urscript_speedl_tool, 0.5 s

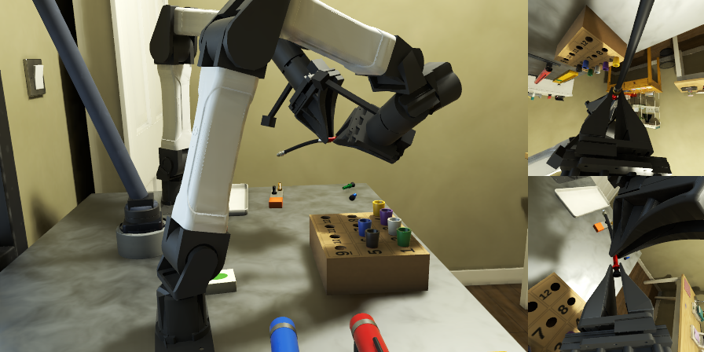R 134 146 882, -23 49 84, 41 -74 54, 13. L 113 149 910, 51 72 -48, 74 -9 66, 11. Camera 340, -1 24 97, 100 3 0

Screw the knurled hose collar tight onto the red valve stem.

speedl(in_tool([-0.001, -0.001, 0.000, 0.00, -0.01, 0.00]), a=5) # right
rq_move(247) # right
speedl(in_tool([0.002, -0.009, 0.006, -1.54, 0.11, 1.04]), a=5) # left
rq_move(229) # left
